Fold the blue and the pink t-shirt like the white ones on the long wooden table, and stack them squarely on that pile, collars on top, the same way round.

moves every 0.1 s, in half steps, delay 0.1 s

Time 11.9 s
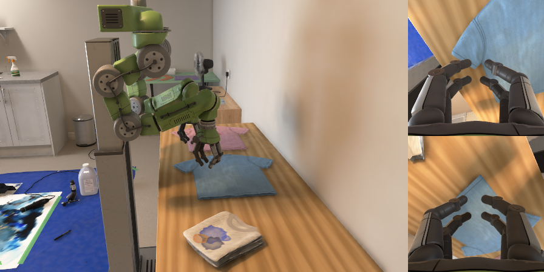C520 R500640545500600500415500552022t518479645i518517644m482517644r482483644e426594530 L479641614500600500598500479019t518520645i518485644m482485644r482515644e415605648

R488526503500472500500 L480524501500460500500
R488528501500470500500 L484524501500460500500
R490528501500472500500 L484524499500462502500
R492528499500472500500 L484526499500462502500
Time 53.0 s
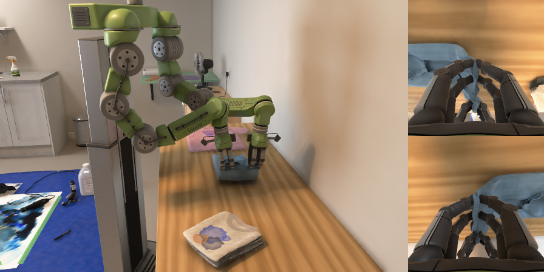C520 R521648564517598502495499600000t518495648i518511647m482510647r482493648e439609547 L550648565491600500505501400000t518504647i518489646m482490647r482507648e492588614

B480554500
R497498505 B478560500
B477563500
B477563500
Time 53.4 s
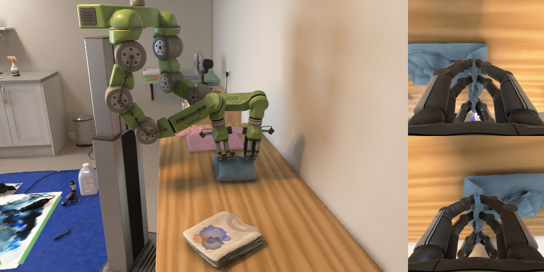C520 R518648590517598501495500600000t518495648i518511647m482510647r482493648e436609573 L548648591491600499505500400000t518504647i518489646m482490647r482507648e490588639

B477561500
B479558500
B481552500
B484544500
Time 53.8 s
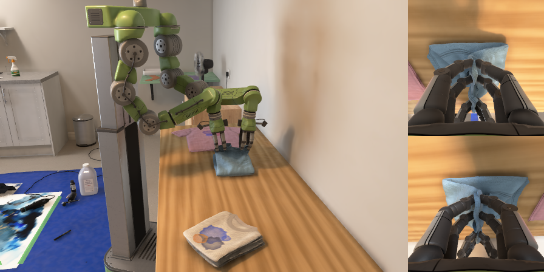C520 R516648617517598501495500600000t518495648i518511647m482510647r482493648e434609598 L546648618491600499505500400000t518504647i518489646m482490647r482507648e488588665

B487533500
B492522500
B496510500
hold
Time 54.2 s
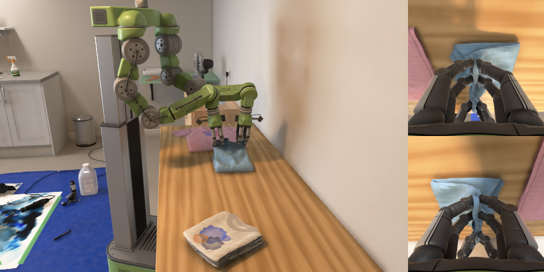C520 R515648631517598501495500600000t518495648i518511647m482510647r482493648e433609609 L544648632491600499505499400000t518504647i518489646m482490647r482507648e487588675

hold
hold
hold
hold
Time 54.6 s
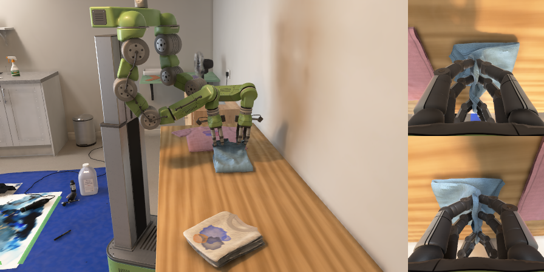C520 R515648629517599501495499600000t518495648i518511647m482510647r482493648e433609609 L545648630491600500505500400000t518504647i518489646m482490647r482507648e486588675

hold
hold
hold
hold
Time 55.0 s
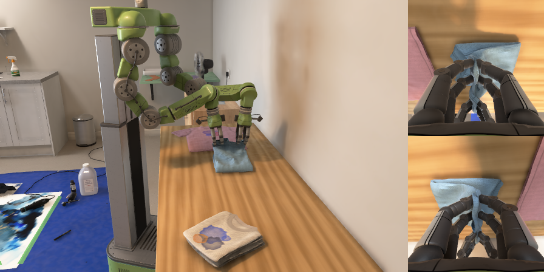C520 R515648630517598501495500600000t518495648i518511647m482510647r482493648e433609609 L544648631491600499505500400000t518504647i518489646m482490647r482507648e486588675

R499504504497500499500 L499504504496500501500
R497508511494500496500 L497510511494500500500
R497514516492500494500 L497514518490500501500
R497516516489498493500 L497516518488500502500
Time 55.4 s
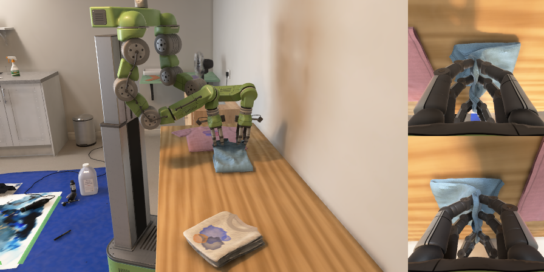C520 R515650631519598499495502600000t518495648i518511647m482510647r482493648e432610609 L544650632491600496505497400000t518504647i518489646m482490647r482507648e485590678

R499518515487498494500 L499520517488500502500
R499522515487500494500 L499524517488500502500
R499524515489500493500 L501524516487500500500
R496526514489500491500 L499524515487500500500
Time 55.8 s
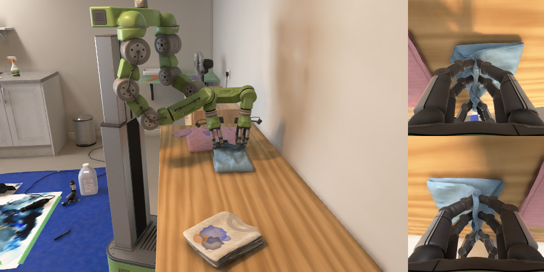C520 R515654634523597490495511599000t518495648i518511647m482510647r482493648e431611610 L545654635489599488505488401000t518504647i518489646m482490647r482507648e484593682

R496526514487498492500 L497526516485500501500
R496526514485498494500 L498526513485500501500
R498526513488498495500 L497528511485500501500
R497528511488500495500 L499526511487500500500
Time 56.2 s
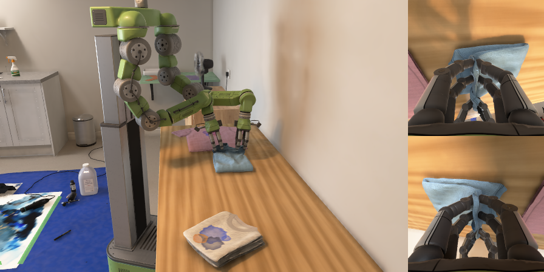C520 R515659636528594481495521598000t518495648i518511647m482509647r482493648e431612611 L545660638489597478505478402000t518504647i518489646m482490647r482507648e482597686

R497526509488500495500 L497526511487500500500
R496526508488498495500 L499524509489500499500
R498524507491498497500e501500502 L498524507490502501500i500547463e499520509
R497520505491500499500e506500506 L497518505492502501500e500522506
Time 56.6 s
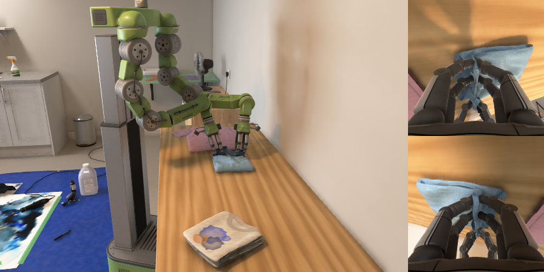C520 R515666638531591473495530595000t518495648i518511647m482509647r482493648e432612612 L545666640488594469505470405000t518504647i518489646m482490647r482507648e481600688

R497512503e504502505 L497510503
R496504501497500499500 L498504501
hold
hold
